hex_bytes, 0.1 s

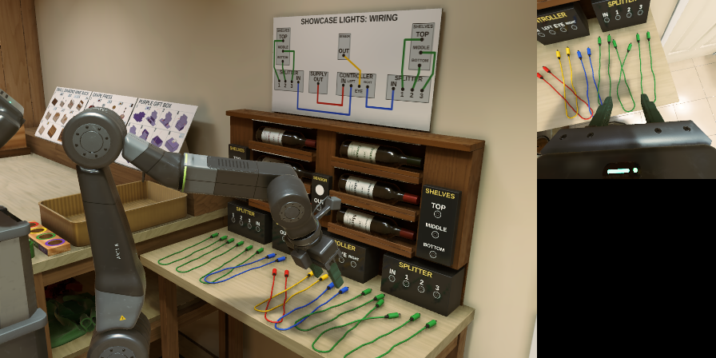R 133 460 919, 41 85 33, 62 0 -78, 50. Base. Camera 1414, 0 26 97, 100 -1 0

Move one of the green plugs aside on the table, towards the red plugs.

8448098647D781A82AB90800800800
